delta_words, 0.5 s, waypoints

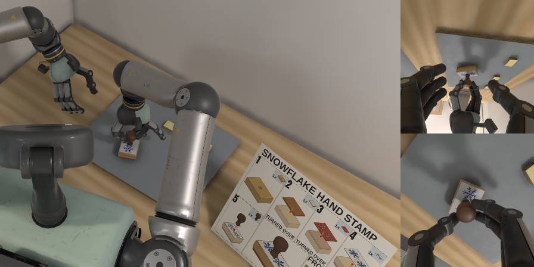R -36 1519 1176, 0 100 -1, 94 1 34, 21, tips 0 -21 144, 23 14 145, 0 18 145, -23 85 141. L -180 1458 1254, 50 82 -28, 49 -1 87, 68, tips 0 44 145, 23 -42 147, 0 -42 146, -23 -42 147. Base. Camera 1603, 8 78 62, 99 -10 0

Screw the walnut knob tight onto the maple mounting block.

R left 5 down 3 away 2 cw 68 close 15t500514495i500494497m500488496r500492503 L away 1 close 1t500500500i500500500m500500500r500500500 B500500500
